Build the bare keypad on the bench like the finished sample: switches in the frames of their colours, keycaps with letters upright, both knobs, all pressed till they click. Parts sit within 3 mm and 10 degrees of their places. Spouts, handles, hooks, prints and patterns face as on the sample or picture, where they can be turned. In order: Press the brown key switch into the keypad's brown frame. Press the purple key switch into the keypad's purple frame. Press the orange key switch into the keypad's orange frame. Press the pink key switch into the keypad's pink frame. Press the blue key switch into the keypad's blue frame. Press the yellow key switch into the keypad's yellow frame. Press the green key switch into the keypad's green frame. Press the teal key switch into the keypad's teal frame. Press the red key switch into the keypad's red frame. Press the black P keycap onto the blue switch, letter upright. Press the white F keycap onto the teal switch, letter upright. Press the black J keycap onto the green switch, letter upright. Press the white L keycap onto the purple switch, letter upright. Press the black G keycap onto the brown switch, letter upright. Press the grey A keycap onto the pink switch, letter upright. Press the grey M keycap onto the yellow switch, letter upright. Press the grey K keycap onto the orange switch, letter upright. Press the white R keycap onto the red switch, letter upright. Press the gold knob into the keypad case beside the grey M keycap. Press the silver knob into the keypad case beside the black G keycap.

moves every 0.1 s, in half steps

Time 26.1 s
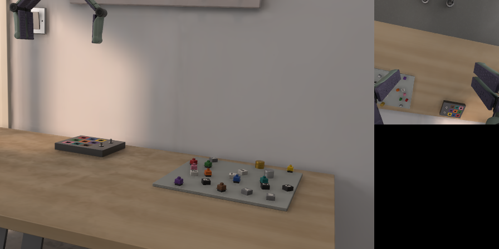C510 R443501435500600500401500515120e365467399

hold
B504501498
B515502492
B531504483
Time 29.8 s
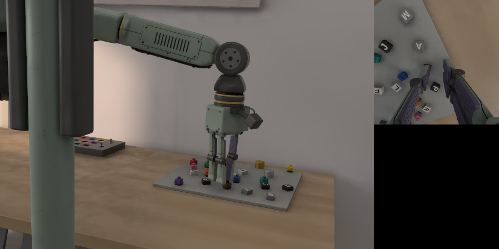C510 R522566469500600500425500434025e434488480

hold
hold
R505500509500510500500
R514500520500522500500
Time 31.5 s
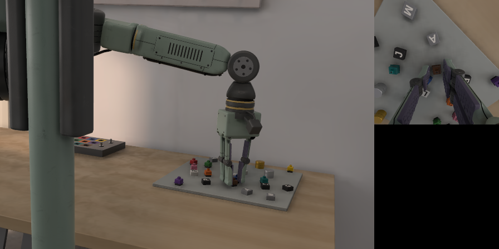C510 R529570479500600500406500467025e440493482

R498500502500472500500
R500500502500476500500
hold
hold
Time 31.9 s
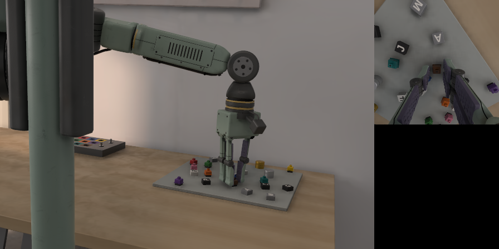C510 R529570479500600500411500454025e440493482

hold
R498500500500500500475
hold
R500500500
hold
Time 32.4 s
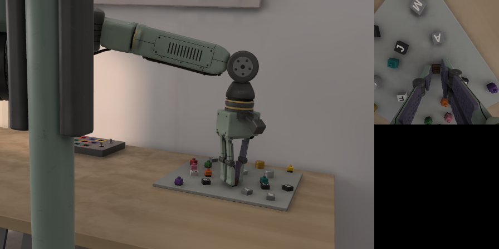C510 R529570479500600500411500454015e440493482

hold
hold
hold
hold
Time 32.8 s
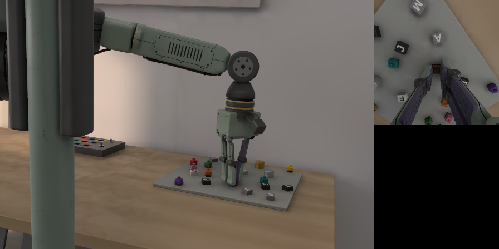C510 R529570479500600500411500454014e440493482

hold
hold
R500486500
R498470500
R489456507500498500500
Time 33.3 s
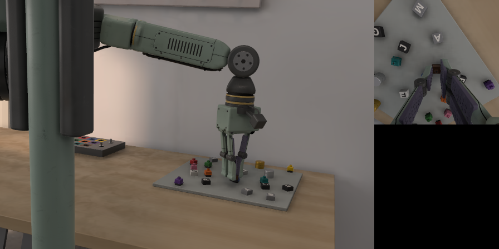C510 R529566479500600500411500454014e440491482

R474452517500496500500
R449466534500490500500
R426484547500484500500
R404496561500480500500
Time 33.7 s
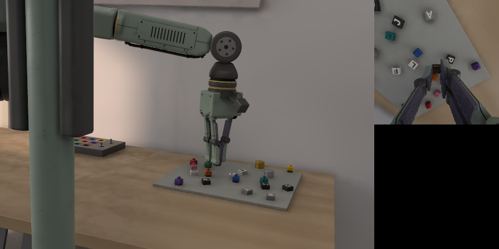C510 R519560485500600500415500448014e430488480

R393500567500478500500
R386500572500476500500
R388500571500476500500
R388500573500476502500
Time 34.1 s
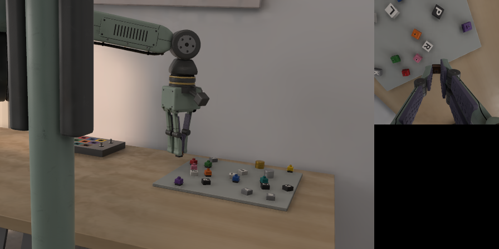C510 R494560501501600500426501433014e410488474

R386502572500476502500
R386502572500476502500
R386500572500476500500
R386498572500476500500
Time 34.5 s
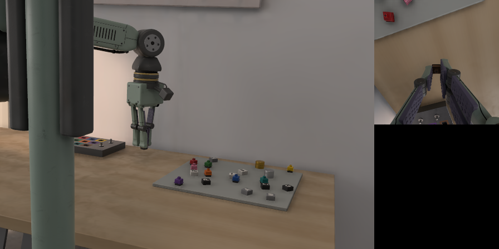C510 R474560514500600500436500423014e397489468

R384500572502476502500
R386500572502476502500
R386500572502476502500
R390502571500476500500
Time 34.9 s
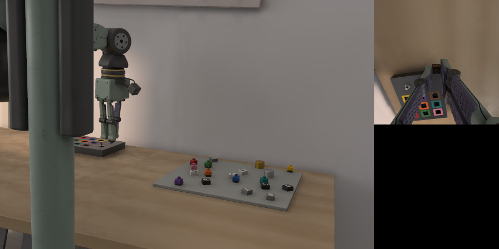C510 R447560531500600500452500412014e389490463

R395506567500478500500
R412514556502482500500
R437520540502486502500
R463522524502492502500
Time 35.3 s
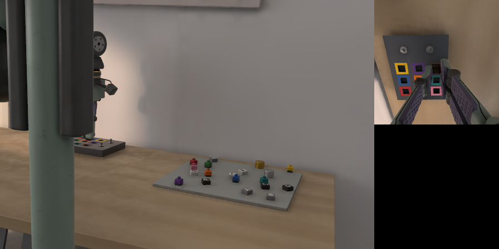C510 R431563541500600500464500407014e387493462

R484518512
hold
R500502500
hold
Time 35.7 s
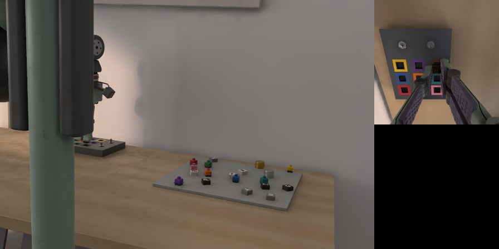C510 R430565542500600500464500407014e387495463

R500500500500498500500
hold
hold
R502504500
R502508498
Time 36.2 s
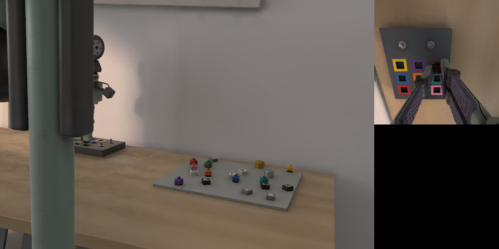C510 R430565542500600500465500406014e387495463

R502510498
R500510498
R500512500
R500512500
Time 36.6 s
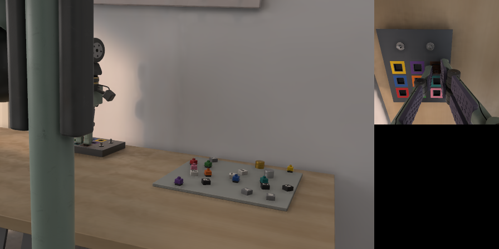C510 R430567542500600500465500407014e387496463

R500510500
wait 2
R500512500
R500518500
R500524500
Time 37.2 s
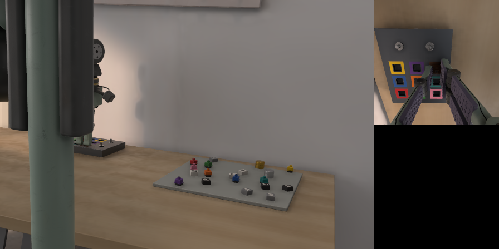C510 R430568542500600500465500406014e387496463

R502528502
hold
hold
R502518500
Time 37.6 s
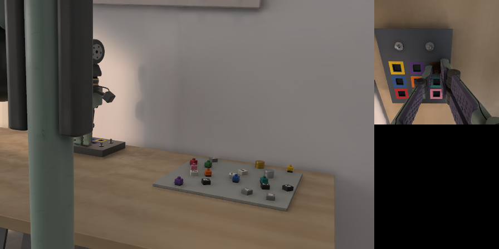C510 R430568542500600500465500406014e387496463

R502510500
R502502500
R502498502
R502496502
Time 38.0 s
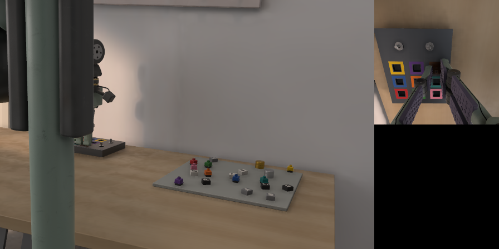C510 R430568542500600500465500406014e387496463

hold
hold
R502496500500500498511
hold
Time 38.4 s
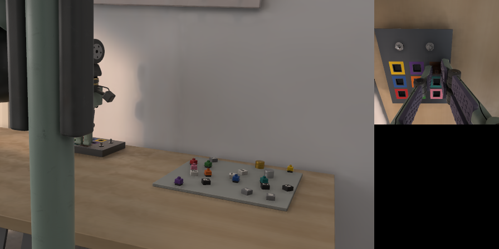C510 R430567542500600500465500407018e387496463

R500496500500500500500
hold
hold
R500502500
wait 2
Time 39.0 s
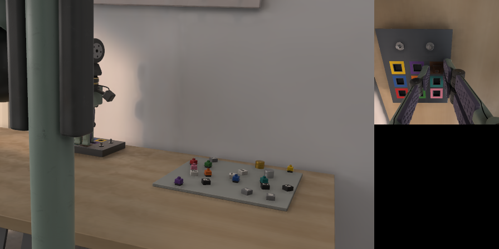C510 R430567542500600500465500406025e387496463

hold
R500486500
R502472498
R509464493
R521468480
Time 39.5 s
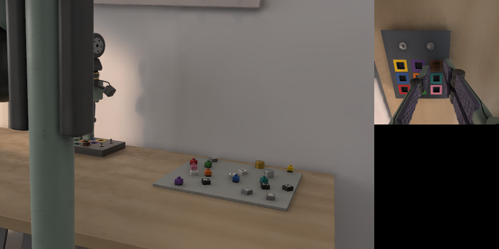C510 R431563541500600500465500407025e387493462

R539480463500502500500
R558492443500504500500
R574500427500504500500
R585500418500504500500
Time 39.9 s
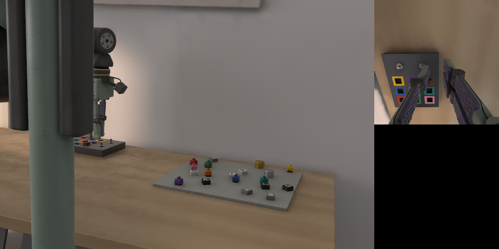C510 R439560533500600500463500407025e385490460

R587500414498504500500
R590500412498504500500
R590500412498504498500
R589500414498506498500
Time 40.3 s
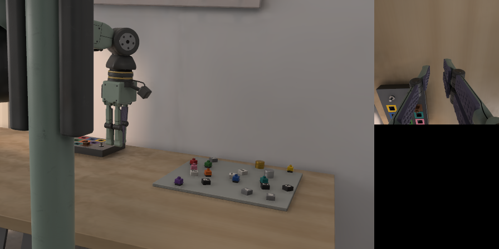C510 R459560513500600501460500408025e387486460

R590500412
R587500414500504500500
R588500412500504500500
R587502414498506500500
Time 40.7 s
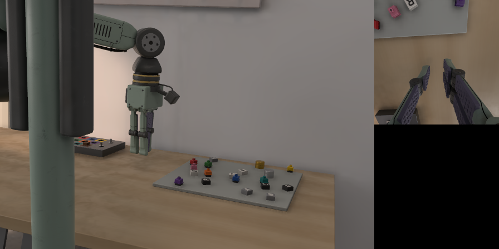C510 R477560495499600501457501410025e394484464

R587502414
R580504423498504500500
R567514434
R551524450500504498500
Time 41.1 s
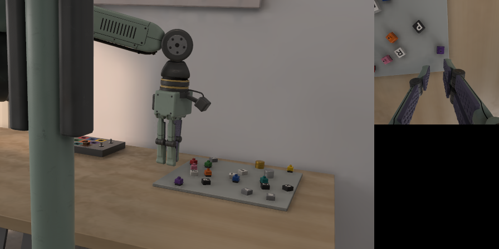C510 R494561479499600500454500411025e406482471

R530526473
R514520488
R504510497
hold
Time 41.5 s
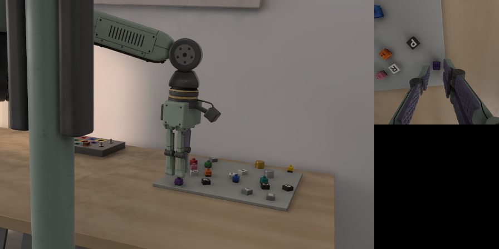C510 R498565475500600500453500411025e410484473

hold
R500506500
R500512500500502500500
R500516500
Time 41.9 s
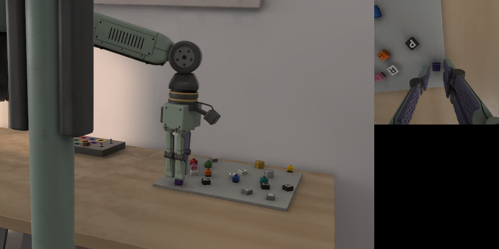C510 R498567475500600500453500412025e410485474

R500518502500502500500
R500516502
R500510500
R500504500
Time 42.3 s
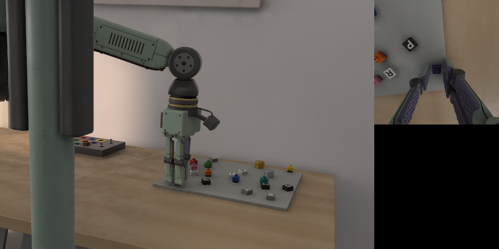C510 R498570475500600500452500412025e410486474

R500502500
hold
hold
R500500500500500500475
hold
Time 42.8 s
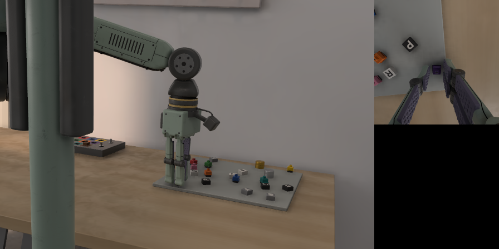C510 R498570475500600500452500412025e410486474

hold
hold
hold
hold
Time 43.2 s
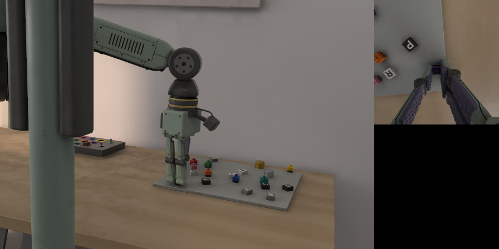C510 R498570475500600500452500412014e410486474

hold
hold
hold
hold
R500484500
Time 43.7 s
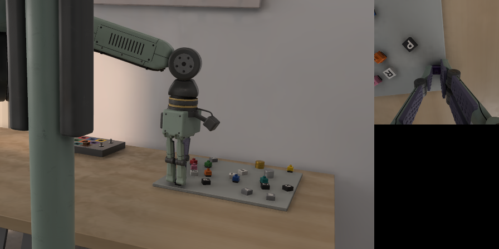C510 R498570475500600500452500412014e410486474

R498470502
R491454509
R481452522
R464464544498498500500
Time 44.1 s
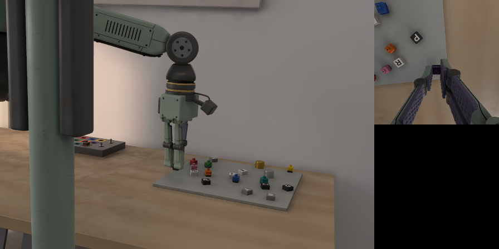C510 R495561478500600500452500412014e408482472

R446484564498496500500
R431498582500496500500
R420500593502494502500
R417500599502494502500
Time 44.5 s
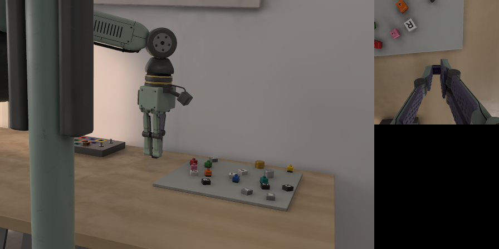C510 R481560495500600500456500410014e398484467

R415500598500494500500
R415502598500496500500
R415502598502496500500
R417500600502496502500
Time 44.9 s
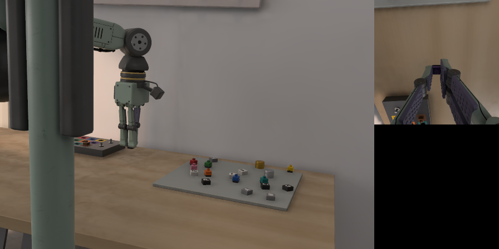C510 R464560515500600499458500409014e391487463

R417500599502494500500
R417500599502494500500
R415500596502494500500
R420502595502496502500
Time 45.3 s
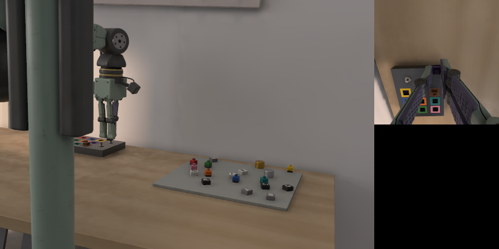C510 R446560535501600499462499407014e390490464

R424506593502496502500
R440516575502496502500
R452524559
R476526533502498500500
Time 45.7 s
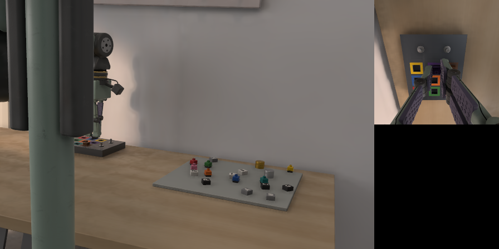C510 R435563549500600499464499407014e395495468

R490518515
R500510504
hold
hold
hold
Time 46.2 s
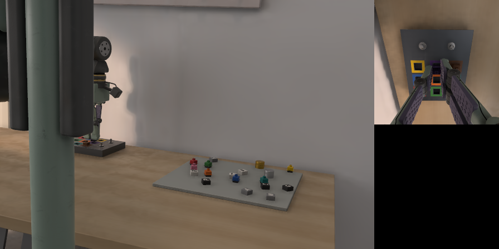C510 R434565550500600500465500406014e396497469

R500500500
R500502500
R500504500
R502508500
R502510500
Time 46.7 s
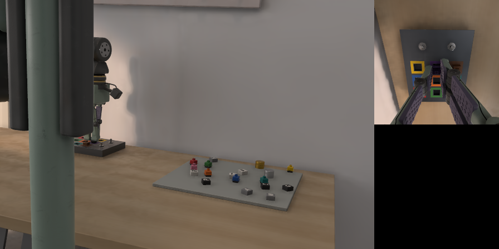C510 R434566551500600500465500406014e396497469

R500510500
R498510500
R500510500
hold
hold
